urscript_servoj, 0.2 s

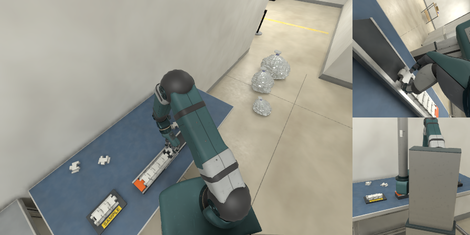R joints -19 51 106 60 152, 391 118 913, -14 25 -96, -75 -66 -6, 24, tips 15 19 124, 15 71 125, 6 45 63. Torso joints 768. Base. Camera 13 159 1713, 60 -12 -79, -19 -98 0
servoj([-0.3341, 0.8948, 1.8430, 1.0474, 2.6559])
rq_move(192)
set_thumb([0.015, 0.019, 0.124])
set_index([0.015, 0.071, 0.125])
set_middle([0.006, 0.045, 0.063])
set_torso([0.768])
set_base([0.000, 0.000, 0.0000])

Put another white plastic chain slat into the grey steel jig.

servoj([-0.3398, 0.9043, 1.8364, 1.0562, 2.6624])
rq_move(232)
set_thumb([0.016, 0.029, 0.123])
set_index([0.016, 0.062, 0.124])
set_base([0.000, 0.000, -0.0001])
